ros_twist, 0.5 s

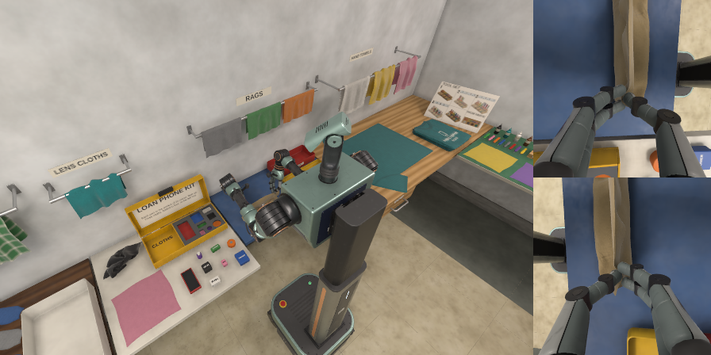R 522 -104 873, -11 32 -94, 99 4 -10, 0, tips 0 -8 146, 12 2 147, -12 6 146. L 519 102 878, -10 -32 -94, -99 2 10, 0, tips 0 10 145, 12 -3 147, -12 -2 145. Base. Camera -405 583 2072, 60 -41 -69, -59 -81 -3

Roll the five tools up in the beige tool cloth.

right_twist: {linear: {x: 0.003, y: -0.001, z: 0.023}, angular: {x: 0.03, y: -0.06, z: -0.02}}
right_gripper: {position: 0.000}
right_thumb: {thumb_x: 0.000, thumb_y: 0.000, thumb_z: 0.000}
right_index: {index_x: 0.000, index_y: 0.000, index_z: 0.000}
right_middle: {middle_x: 0.000, middle_y: 0.000, middle_z: 0.000}
left_twist: {linear: {x: 0.003, y: 0.001, z: 0.023}, angular: {x: -0.02, y: -0.06, z: 0.02}}
left_gripper: {position: 0.000}
left_thumb: {thumb_x: 0.000, thumb_y: 0.000, thumb_z: 0.000}
left_index: {index_x: 0.000, index_y: 0.000, index_z: 0.000}
left_middle: {middle_x: 0.000, middle_y: 0.000, middle_z: 0.000}
cmd_vel: {linear: {x: 0.000, y: 0.000}, angular: {z: 0.000}}
